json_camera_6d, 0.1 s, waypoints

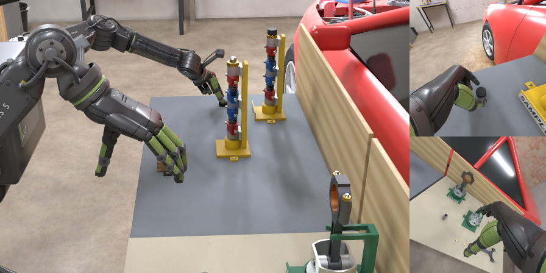R -99 49 864, 1 89 46, 100 -2 2, 96, tips 15 -12 123, 21 106 124, 4 106 125, -13 107 122, -28 104 102. L 58 -137 1977, 51 76 41, 4 45 -89, 23, tips 15 -21 125, 15 -73 126, 6 -43 74, -9 -41 66, -21 -39 59. Base. Camera 816, -2 -89 -46
{"right": {"position": [-0.099, 0.049, 0.864], "rotation": [-0.024, -0.458, 0.889, 1.000, -0.023, 0.015], "gripper": 0.096, "thumb": [0.015, -0.012, 0.123], "index": [0.021, 0.106, 0.124], "middle": [0.004, 0.106, 0.125], "ring": [-0.013, 0.107, 0.122], "little": [-0.028, 0.104, 0.102]}, "left": {"position": [0.058, -0.137, 1.977], "rotation": [0.861, -0.467, -0.201, 0.039, 0.455, -0.890], "gripper": 0.023, "thumb": [0.015, -0.021, 0.125], "index": [0.015, -0.073, 0.126], "middle": [0.006, -0.043, 0.074], "ring": [-0.009, -0.041, 0.066], "little": [-0.021, -0.039, 0.059]}, "base": [0.000, 0.000, 0.000]}

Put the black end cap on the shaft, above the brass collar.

{"right": {"position": [-0.099, 0.049, 0.863], "rotation": [-0.024, -0.458, 0.889, 1.000, -0.024, 0.015], "gripper": 0.096, "thumb": [0.015, -0.012, 0.123], "index": [0.021, 0.106, 0.124], "middle": [0.004, 0.106, 0.125], "ring": [-0.013, 0.107, 0.122], "little": [-0.028, 0.104, 0.102]}, "left": {"position": [0.062, -0.126, 1.985], "rotation": [0.860, -0.469, -0.201, 0.040, 0.455, -0.890], "gripper": 0.015, "thumb": [0.015, -0.025, 0.125], "index": [0.015, -0.066, 0.126], "middle": [0.006, -0.043, 0.074], "ring": [-0.010, -0.041, 0.066], "little": [-0.021, -0.039, 0.059]}, "base": [0.000, 0.000, 0.000]}
